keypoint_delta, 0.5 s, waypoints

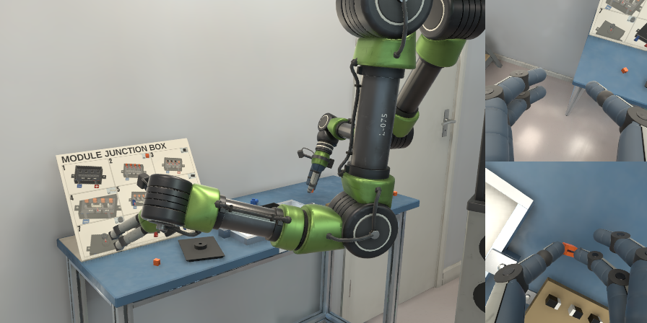R 247 513 1697, -23 94 27, 24 -22 95, 20, tips 0 -10 145, 12 39 147, -12 15 148. L -221 381 925, -64 58 50, 62 0 79, 45, tips 0 32 146, 12 -31 147, -12 -31 147. Base. Camera 1434, 0 24 97, 100 0 0

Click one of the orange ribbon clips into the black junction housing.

R568532553505499511493503486t500505498i500500500m500494498 L500500500500500500500500500t500500499i500499500m500499500 B500500500
